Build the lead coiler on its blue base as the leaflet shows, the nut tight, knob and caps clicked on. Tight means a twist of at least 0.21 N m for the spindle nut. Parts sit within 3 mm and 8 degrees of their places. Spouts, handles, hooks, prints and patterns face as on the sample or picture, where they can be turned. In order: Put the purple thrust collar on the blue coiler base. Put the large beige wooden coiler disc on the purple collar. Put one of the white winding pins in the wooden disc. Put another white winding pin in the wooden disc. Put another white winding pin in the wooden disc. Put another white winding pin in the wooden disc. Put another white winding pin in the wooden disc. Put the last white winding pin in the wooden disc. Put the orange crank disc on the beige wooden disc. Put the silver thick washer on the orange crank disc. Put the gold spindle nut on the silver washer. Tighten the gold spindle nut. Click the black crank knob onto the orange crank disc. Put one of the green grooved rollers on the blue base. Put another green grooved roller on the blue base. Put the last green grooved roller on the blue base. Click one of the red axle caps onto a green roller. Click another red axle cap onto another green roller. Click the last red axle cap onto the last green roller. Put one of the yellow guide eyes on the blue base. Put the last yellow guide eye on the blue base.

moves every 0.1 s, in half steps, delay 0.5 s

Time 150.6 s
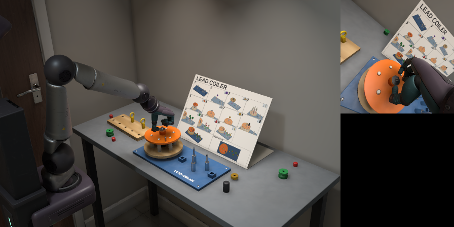C526 R483702629500600499574500567021t517522607i517572608m506544574r490541565l478540559e405606559

Rt499472515i503529514m499543547
Rt500473508i506523506m501558538
Rt498482502i505512500m501545518
Rt498492499i504503499m501530503
hold
Rm500506500
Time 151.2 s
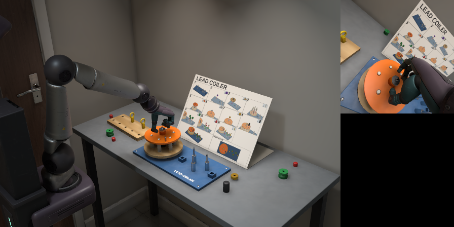C526 R483702629500600499574500567054t518506622i517594625m505555607r490540566l478540559e405606559

hold
R500498498t500504501i500498501m500497500
R506488493502494500500t500517501i500484501m500488500
R516474485502488500500t500516501m500488500
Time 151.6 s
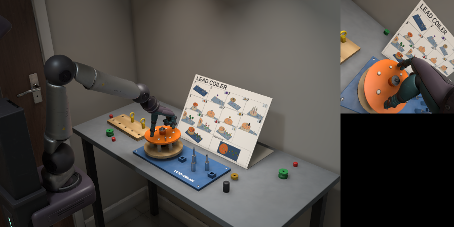C526 R483702629500600499574500567096t515488623i523605624m506604625r490540566l478540559e405606559

R541464466500482500500t500513500m500488500
R568462444500478500500t500512500i500490500m500488500
R591468427500478500500t500513500i500488500m500488500
R603476417502480500500t500508500i500488500m500488500
R608484414502484500500t500505500i500496500m500495500
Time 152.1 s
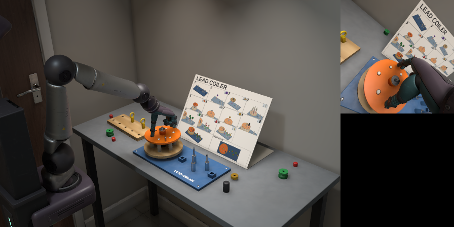C526 R483701628500600500572500569078t515501624i523592626m506597625r490540566l478540559e406606558

R609490412500486500500t500503500i500497500m500495500e581548433
R609496412500488500500t500501500m500499500e580554437
R609498412500488500500t500499500
R609502412500488498500t500502500i500498500m500498500
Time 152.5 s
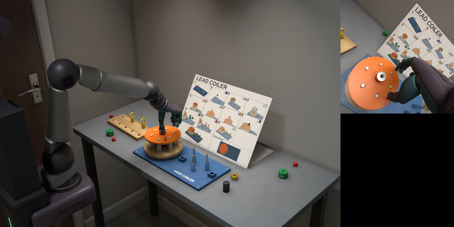C526 R496695618500600500563500577051t515515624i523579625m506582625r490540566l478540559e414610549

R608506414500486498500t500501500i501500500m500499500
R606516416500484498500t500503500i500499500m500498500
R606524416500482500500t501500500i500501500
R601540419500480500500t500499500
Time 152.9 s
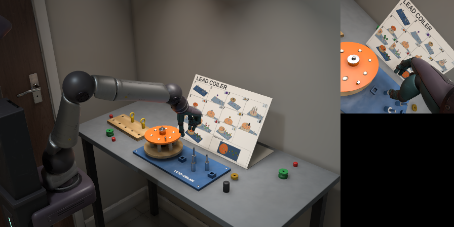C526 R515694604499600500557500582046t515516624i523576626m506579625r490540566l478540559e428618539

R596554424500478500500t500499500
R581576433500478500500
R566594446499476498500
R544596463499478498500
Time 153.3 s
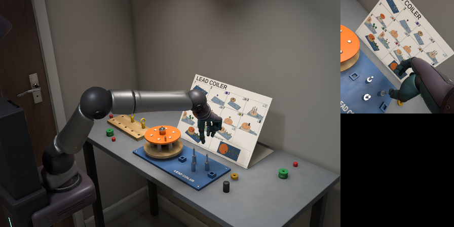C526 R533696591500600501550500587043t515518624i524576626m506577625r490540566l478540559e442630532

R523584479500482498500
R508554492500488500500
hold
R500508502
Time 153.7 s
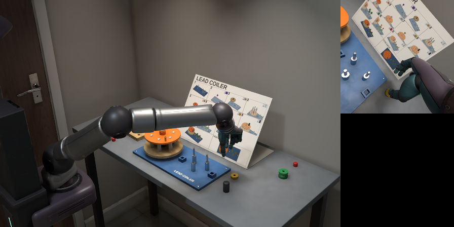C526 R547705580499600501540500592045t515517624i523576626m506577625r490540566l478540559e456648531

hold
R498498500
hold
hold
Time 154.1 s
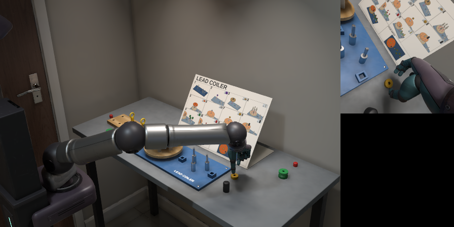C526 R552718576499600501530500595045t515517624i523576626m506577625r490540566l478540559e461656531

hold
R495496503
hold
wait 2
R498516501
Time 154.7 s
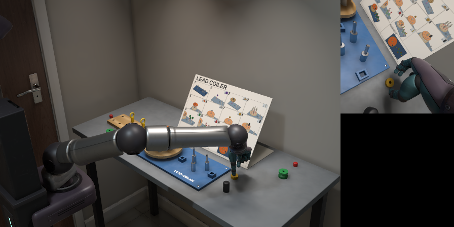C526 R552719576499600500530500595045t515517624i523576626m506577625r490540566l478540559e462657531

R498536501500500498500t500505500i500495500m500495500
R498550501
R498546501499500498500t500505500i500495500m500495500e505522489
R498530500t500504500i500495500m500495500
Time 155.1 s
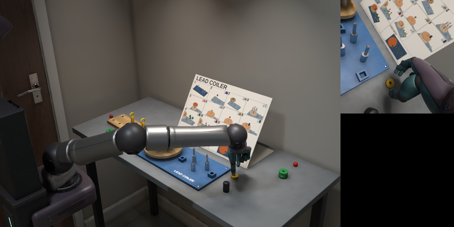C526 R552719577499600500530500595045t515517624i523576626m506577625r490540566l478540559e461656531

Rt500504500i500495500m500495500
R496504499t500504500i500495500m500495500
Rt500504500i500494500m500495500
Rt500505500i500494500m500495500
